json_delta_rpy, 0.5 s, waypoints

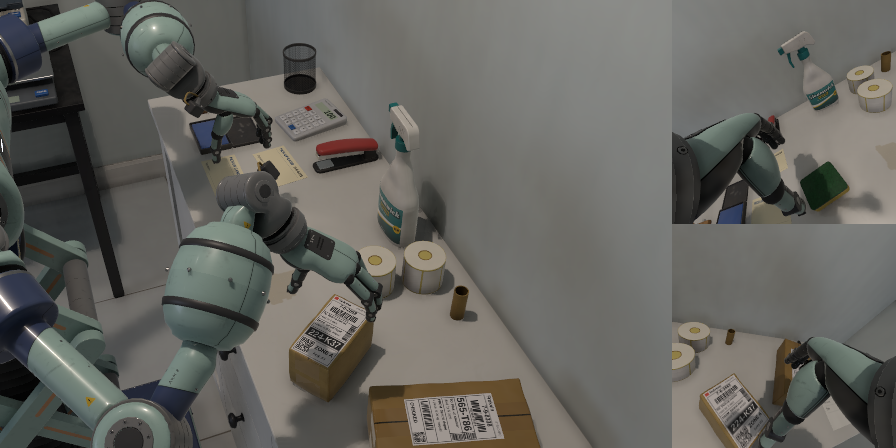R 516 -354 220, 5 6 -100, 83 -55 1, 96, tips 15 -12 123, 21 106 124, 4 106 125, -13 107 122. L 502 68 185, 0 0 -100, -99 -17 0, 84, tips 15 3 124, 21 -96 125, 4 -96 126, -12 -97 121. Camera 245 -1014 1012, 28 68 -68, 93 -37 2

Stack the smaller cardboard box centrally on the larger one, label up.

{"right": {"position": {"x": 16.7, "y": 36.7, "z": -45.6}, "rotation": {"roll": 2.6, "pitch": -1.2, "yaw": -18.8}}, "left": {"position": {"x": -6.5, "y": 6.3, "z": 35.4}, "rotation": {"roll": 0.1, "pitch": 0.2, "yaw": -0.1}, "grip": 0.88, "thumb": {"thumb_x": -0.1, "thumb_y": 0.8, "thumb_z": -0.3}, "index": {"index_x": 0.0, "index_y": -0.2, "index_z": 0.0}, "middle": {"middle_x": 0.0, "middle_y": -0.2, "middle_z": 0.0}, "ring": {"ring_x": 0.0, "ring_y": -0.8, "ring_z": 0.4}}}
